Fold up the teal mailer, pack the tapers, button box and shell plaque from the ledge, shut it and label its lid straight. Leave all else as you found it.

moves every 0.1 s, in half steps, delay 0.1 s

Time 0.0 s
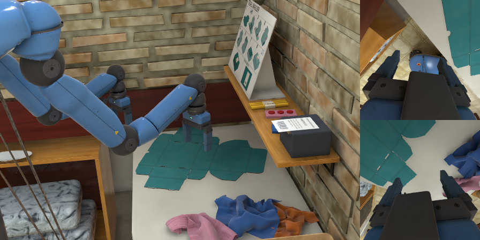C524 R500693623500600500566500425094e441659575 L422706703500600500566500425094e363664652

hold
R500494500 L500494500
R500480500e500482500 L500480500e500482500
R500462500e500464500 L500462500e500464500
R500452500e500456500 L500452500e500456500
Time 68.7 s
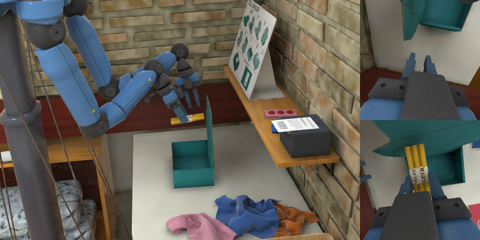C524 R490691664541591501503499400042e413659607 L500687700521596483402521497024e415660698

R507600501501500514500
R504570498500500508500
R503536497502500504500
R501512499
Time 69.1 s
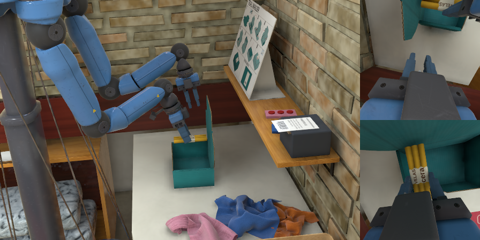C524 R491707664535594500503499400042e414658607 L500687700521596483402521497024e415660698

R500500500
hold
hold
hold
R503532500
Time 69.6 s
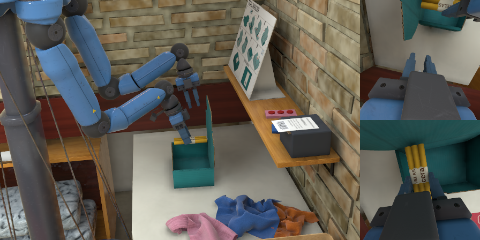C524 R491708664534594501503500400042e414658607 L500687700521596483402521497024e415660698

R503566500
R504588498
R504592498
R501572499
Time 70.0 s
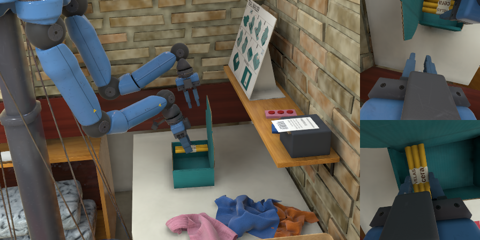C524 R492723664534594500503499400042e416658608 L500687700521596483402521497024e415660698

R499544501
R499520501
R499508499500500500510
R499502499500500500506
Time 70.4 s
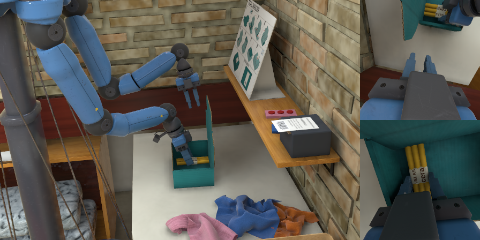C524 R492732664534594501503500400042e417657609 L500687700521596483402521497024e415660698

R500500500
hold
hold
hold
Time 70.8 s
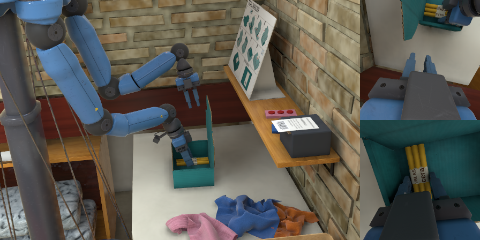C524 R492732664534594501503500400048e417657609 L500687700521596483402521497024e415660698

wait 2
R497470500
R497436500
R496406499
R494390497499500499512
